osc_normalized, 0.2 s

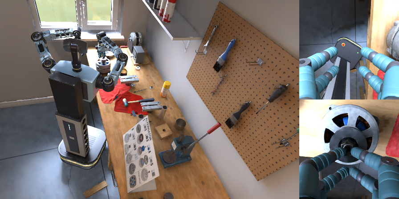R 495 7 166, 0 0 -100, -75 -66 0, 8, tips 18 -13 128, 19 11 128, -19 7 126, -19 -7 126. L 397 181 200, 2 2 -100, 51 -86 0, 36, tips 19 26 131, 19 -26 131, -19 -26 131, -19 25 131. Base. Camera -919 -617 1281, 69 3 -72, 24 -95 19

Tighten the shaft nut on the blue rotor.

[0.051, 0.015, -0.001, -0.003, -0.003, -0.710, 1.00, -0.001, -0.023, 0.008, 0.000, 0.031, 0.012, 0.000, 0.028, 0.012, 0.000, -0.028, 0.012, 0.000, 0.002, 0.000, 0.000, 0.000, 0.000, 0.36, 0.000, 0.000, 0.000, 0.000, 0.000, 0.000, 0.000, 0.000, 0.000, 0.000, 0.000, 0.000, 0.000, 0.000, 0.000]
